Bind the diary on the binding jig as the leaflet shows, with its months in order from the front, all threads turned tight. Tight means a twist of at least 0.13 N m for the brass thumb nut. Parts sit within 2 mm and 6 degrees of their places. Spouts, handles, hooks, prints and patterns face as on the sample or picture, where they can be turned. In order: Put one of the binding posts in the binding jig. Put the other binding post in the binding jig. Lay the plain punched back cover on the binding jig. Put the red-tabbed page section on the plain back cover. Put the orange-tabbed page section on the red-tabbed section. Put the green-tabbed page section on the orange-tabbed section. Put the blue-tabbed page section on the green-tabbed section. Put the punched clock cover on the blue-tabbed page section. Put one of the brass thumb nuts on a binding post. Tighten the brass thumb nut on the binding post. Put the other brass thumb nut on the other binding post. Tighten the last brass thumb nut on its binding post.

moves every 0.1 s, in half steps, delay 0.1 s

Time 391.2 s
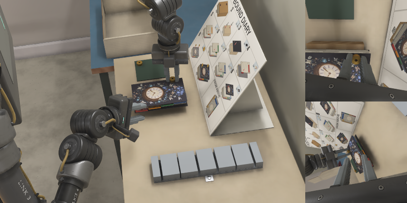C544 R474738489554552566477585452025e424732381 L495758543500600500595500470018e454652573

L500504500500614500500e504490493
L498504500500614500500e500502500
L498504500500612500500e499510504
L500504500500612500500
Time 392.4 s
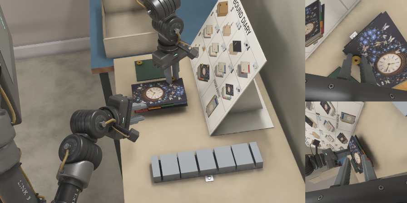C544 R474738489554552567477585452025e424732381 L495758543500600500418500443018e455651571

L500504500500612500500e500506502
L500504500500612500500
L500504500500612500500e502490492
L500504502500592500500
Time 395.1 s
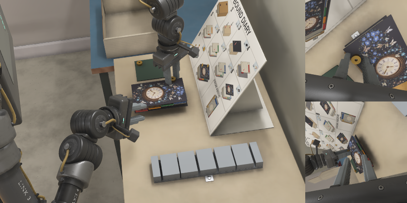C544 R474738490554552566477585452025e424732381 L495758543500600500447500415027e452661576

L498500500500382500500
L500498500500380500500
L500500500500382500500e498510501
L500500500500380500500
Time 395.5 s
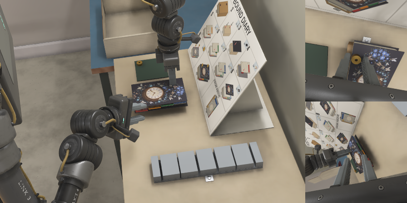C544 R474738490554552566477585452025e424732381 L495758543500600500526500404027e451666577

L500498500502382500500e503498495
L500500500500382500500e505496495
L500498498500382500500e500494500
L498500500500382500500e500498500
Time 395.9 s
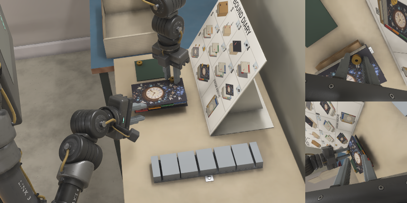C544 R474738490554552566477585452025e424732381 L495758543500600500584500445027e451666577

L500500502500382500500e500500500
L500500500500380500500e500498500
L500500500500380500500e500500500
L500498500500380500500e500500500
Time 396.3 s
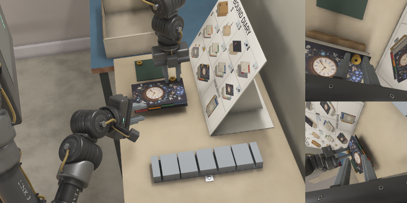C544 R474738490554552566477585452025e424732381 L495758543500600500594500535027e451666577

L500498500500382500500e500498500
L500500500500382500500e500504498
L500500500500384500500e498502501
L498500500500380500500e498504501
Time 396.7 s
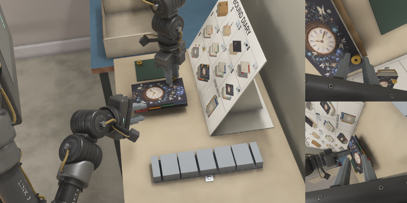C544 R474738490554552566477585452025e424732381 L495758543500600500538500593027e451666577

L500498500500382500500
L500498500500384500500
L500500500500418500500
L498500500500462500500
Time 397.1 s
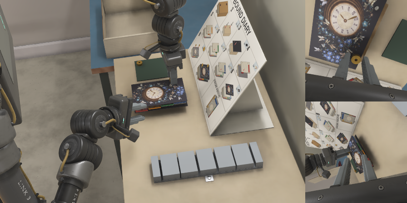C544 R474738489554552566477585452025e424732381 L495758543500600500460500592027e450669577

L500500500
L500500500500500500473
hold
hold
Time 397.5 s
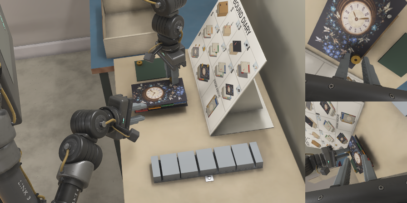C544 R474738489554552566477585452025e424732381 L495758543500600500452500588020e450669577

hold
L500500500500504500500
L500500500500536500500
L500500500498578500500e506480501
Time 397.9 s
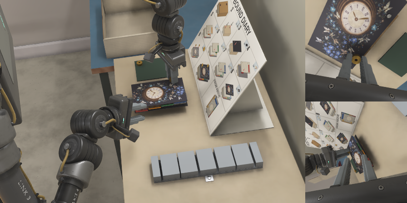C544 R474738490554552566477585452025e424732381 L495758543500600501460499592019e450669577

L500500500498606500500
L500500500500614500500
L500500500500614500500
L500500500500614500500
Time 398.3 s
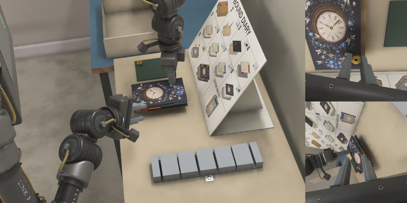C544 R474738490554552566477585452025e424732381 L495758543500600500535500594019e451664577

L498500500500614500500e510470492
L498500500500614500500
L500500500500616500500
L500500500500616500500
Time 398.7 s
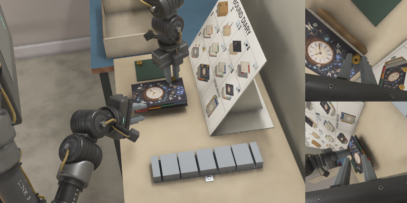C544 R474738489554552566477585452025e424732381 L495758543500600500591500541019e453659576

L500500500500614500500
L498500500500614500500e512470485
L498500500500614500500
L500500500502614500500
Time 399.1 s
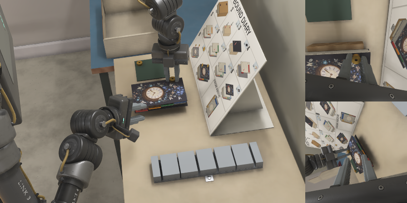C544 R474738490554552566477585452025e424732381 L495758543500600500596500472019e454655574

L500500500502614500500e506482485
L500500500500614500500e500498498
L500500500500614500500e500504502
L500500500500612500500
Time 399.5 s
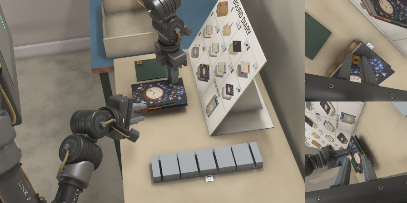C544 R474738489554552566477585452025e424732381 L495758543500600500539500408019e455651572

L500500500500616500500e500498498
L500500500500616500500e500500500
L500500500500616500500e500500500
L500500500500614500500e500504502
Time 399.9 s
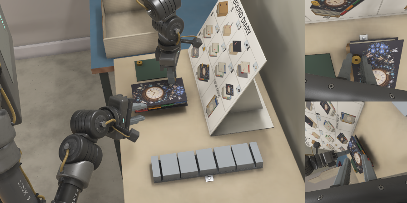C544 R474738489554552566477585452025e424732382 L495758543500600500460500408019e455650571

L500500500500614500500e499508504
L500500500500614500500
L500500500498614500500e502496500
L500500500500614500500e502502500
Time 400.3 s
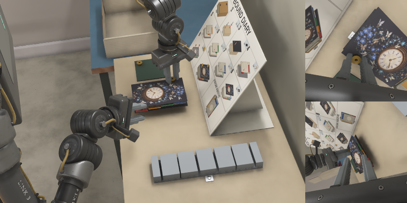C544 R474738490554552566477585452025e424732382 L495758543500600500411500455019e455651571

L500500500500614500500
L500500500500616500500
L500500500500616500500
L500500500500612500500
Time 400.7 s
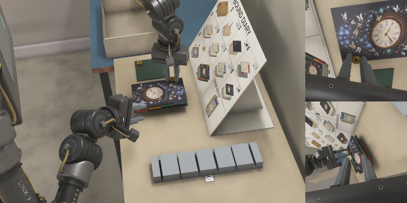C544 R474738490554552566477585452025e424733382 L495758543500600500406500533019e455649570

L500500500500578500500
L500500500500536500500
hold
hold
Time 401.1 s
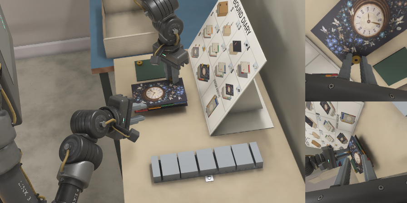C544 R474738490554552566477585452025e424733382 L495758543500600500430500571019e456645567

L500500500500500500510
L500500500500500500508
hold
hold
L500500500500498500500
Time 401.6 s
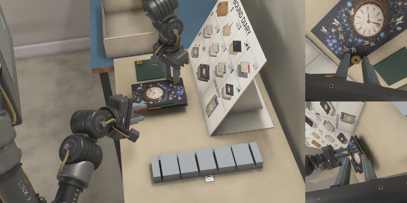C544 R474738489554552566477585452025e424733382 L495758543500600500430500571027e456645567

L500500500500464500500
L500500500500422500500
L500500500500394500500
L500500500500390500500
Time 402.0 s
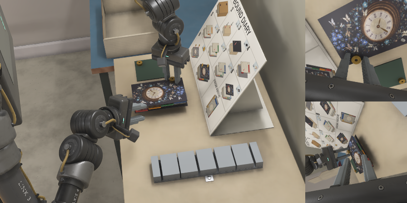C544 R474738489554552566477585452025e424733382 L495758543500600500410500543027e456647569

L500500500500386500500
L500500500500386500500
L500500500500386498500
L500500500500388498500
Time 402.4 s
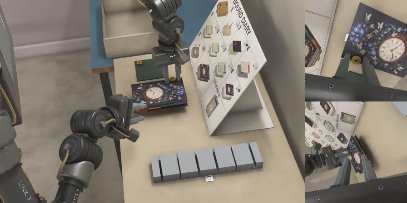C544 R474738489554552566477585452025e424733382 L495758543500600500410500457027e454654573

L498500500500388500500
L500500500500386500500
L500500500500386500500
L500500500500388500500
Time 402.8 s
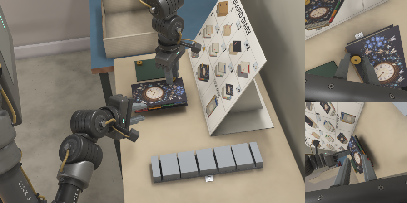C544 R474738490554552566477585452025e424733382 L495758543500600500458500409027e453659575

L500500500500388500500
L498502500500386500500
L498500500500386500500
L500500502500388500500e498508501
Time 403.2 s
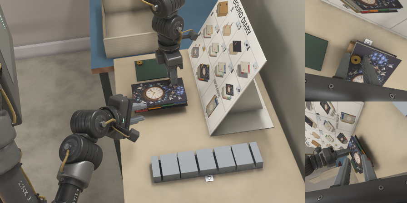C544 R474738490554552566477585452025e424733382 L495758543500600500544500410027e451666577

L500500502500388500500e500500500
L500498500500386500500e502494499
L498500500500388500500
L500500500500388500500e500502500
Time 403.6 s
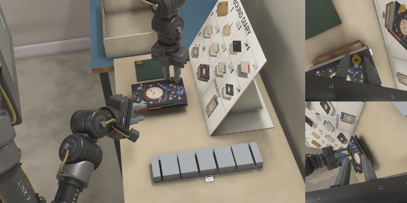C544 R474738489554552566477585452025e424733382 L495758543500600500595500468027e451666577

L500502500500388500500e503496497
L502498499500388500500
L500498498500386500500e500500498
L498500500500386500500e500502500
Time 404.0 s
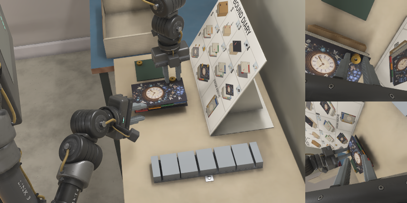C544 R474738490554552566477585452025e424732382 L495758543500600500594500535027e451666577

L500500500500388500500e502494499
L500500502500388500500e500498500
L500498500500388500500e500498500
L498500500500386500500e500502500
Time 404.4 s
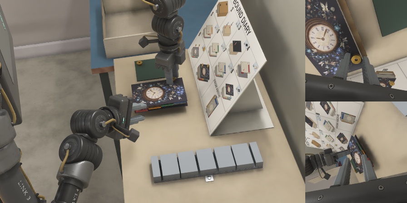C544 R474738490554552566477585452025e424732382 L495758543500600500531500595027e451666577

L498500500500386500500e500502500
L500500500500390500500
L500500500498424500500
L500500500498464500500
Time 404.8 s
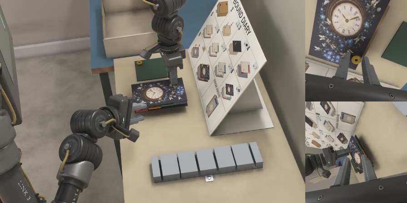C544 R474738489554552566477585452025e424733382 L495758543500600500462500593027e450668577

hold
L500500500500500500473
hold
hold
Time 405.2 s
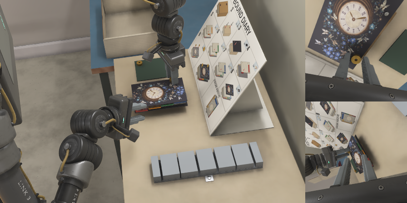C544 R474738489554552566477585452025e424733382 L495758543500600500459500591023e450668577

hold
L500500500500504500500
L500500500500536500500
L500500500500578500500
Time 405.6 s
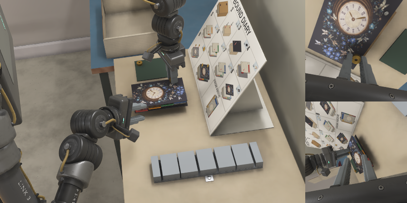C544 R474738490554552566477585452025e424733382 L495758543500600500467500594018e450667577

L498500500500606500500e507474498
L500500500500612500500
L500500500502614500500
L500500500502614500500e509470490
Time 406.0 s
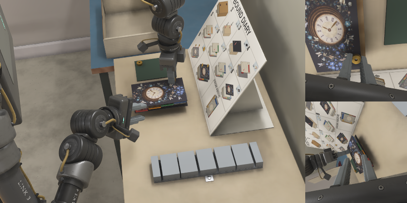C544 R474738490554552566477585452025e424733382 L495758543500600500540500591018e452663576

L500500500500616500500
L500500500500614500500
L500500500500614500500
L500500500500614500500e507470487
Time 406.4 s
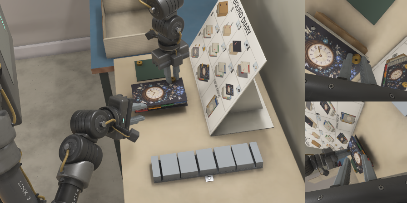C544 R474738490554552566477585452025e424733382 L495758543500600500590500543018e453658575

L500500500500614500500
L500502500500614500500
L500502500500614500500
L500500500500614500500e504490493
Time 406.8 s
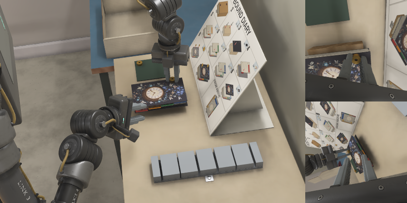C544 R474738489554552566477585452025e424732382 L495758543500600500590500457018e455651572

L500502500500616500500e501496496
L500502500500614500500e500504500
L500502500500614500500e498500500
L500502500500614500500e500502500
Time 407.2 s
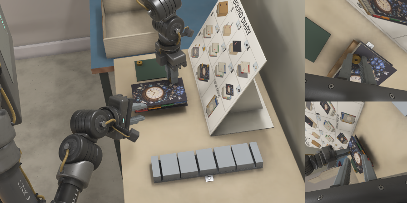C544 R474738490554552566477585452025e424733382 L495758543500600500532500405018e455651571

L500502500500614500500e497504503
L500502500498616500500e499506506
L500502500498616500500
L500502500500614500500e501496496
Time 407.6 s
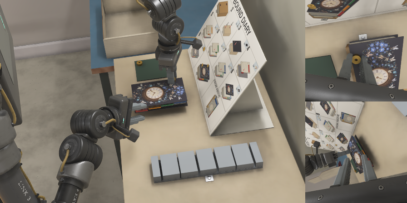C544 R474738489554552566477585452025e424733382 L495758543500600500463500407018e455651572

L500502500500614500500e500506502
L500502500500616500500e499506504
L500502500500614500500e500500500
L500502500500614500500e500500498
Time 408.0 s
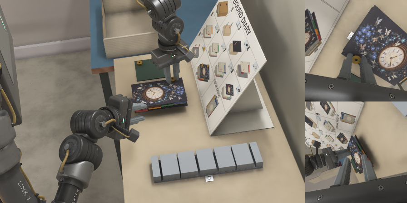C544 R474738490554552566477585452025e424732382 L495758543500600500404500471018e455651572

L500502500500614500500
L500502500500614502500
L500502500500614502500
L500502500500614500500
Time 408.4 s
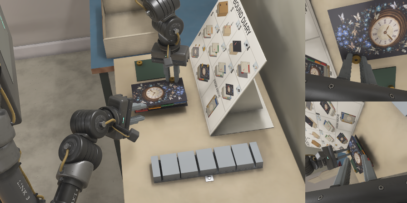C544 R474738489554552566477585452025e424732382 L495758543500600500413500549018e456647569

L500502500500578500500
L500502500500536500500
hold
hold
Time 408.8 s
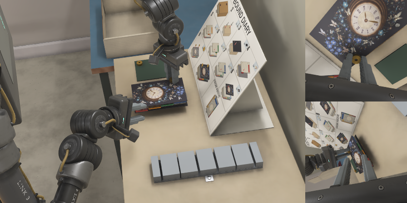C544 R474738489554552566477585452025e424732382 L495758543500600500435500576018e456645567

L500502500500498500510
L500502500500498500509
hold
hold
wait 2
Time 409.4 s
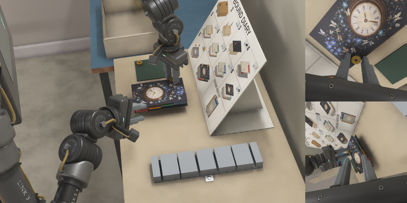C544 R474738489554552566477585452025e424732382 L495758543500600500435500576027e456645567

L500500500500496500500
L500500500500464500500
L500498500500422500500
L500498500500394500500
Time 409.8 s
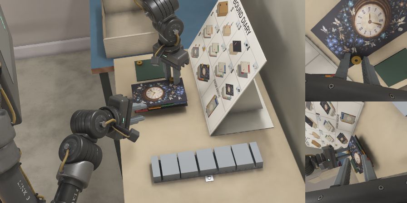C544 R474738489554552566477585452025e424732382 L495758543500600500418500558027e456647569

L500500500500384500500
L498502500500386500500
L500500500500386500500
L500500500500386500500
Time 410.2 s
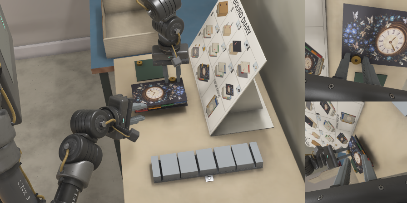C544 R474738490554552566477585452025e424732382 L495758543500600500402500481027e454653573

L500500500500386500500
L500500500500384500500
L500500500500384500500
L500498502500384500500
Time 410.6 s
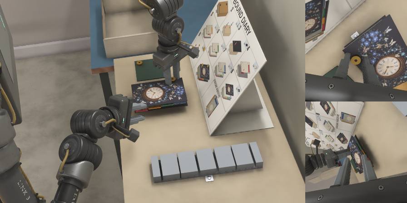C544 R474738490554552566477585452025e424732382 L495758543500600500446500416027e453659575

L498500501500388500500
L500500500502388500500
L500500500502386500500
L500500498500386500500
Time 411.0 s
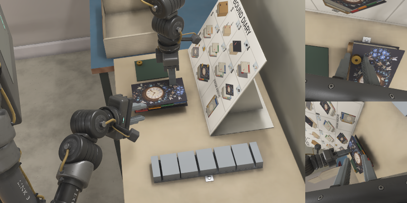C544 R474738490554552566477585452025e424732382 L495758543500600500521500402027e451665576

L500500500500386500500e495510505
L498500500500386500500e502500499
L500498500500384500500e502498499
L500498500500384500500e500502500
